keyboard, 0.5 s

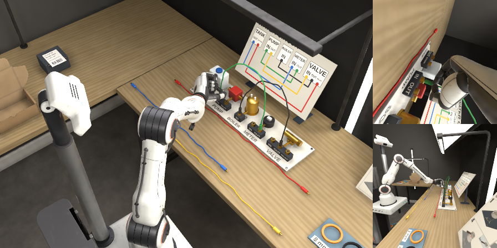R 119 1283 1328, 81 38 44, -48 0 88, 0, tips 24 57 154, 26 75 156, 9 64 89, -15 60 80, -31 59 72. Base. Camera 1373, -2 75 66, 100 3 0

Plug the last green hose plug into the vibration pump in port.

> d1 f7
